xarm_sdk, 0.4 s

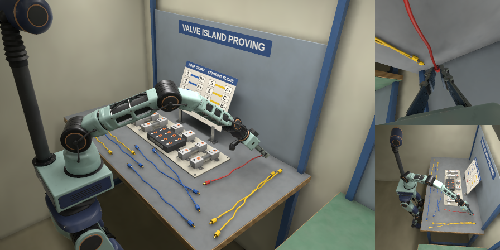R 804 -295 86, 68 -22 -70, 29 96 -1, 16. Base. Camera -257 -981 899, 56 67 -48, 77 -63 2
arm.set_servo_cartesian([803.9, -295.0, 86.4, -179.0, 45.4, 163.6])
arm.set_gripper_position(96)
base.move(0.0, 0.0, 0.0)

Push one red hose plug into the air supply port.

arm.set_servo_cartesian([756.0, -271.1, 173.4, -179.3, 39.7, 167.0])
arm.set_gripper_position(0)
base.move(-0.1, 0.0, 0.0)
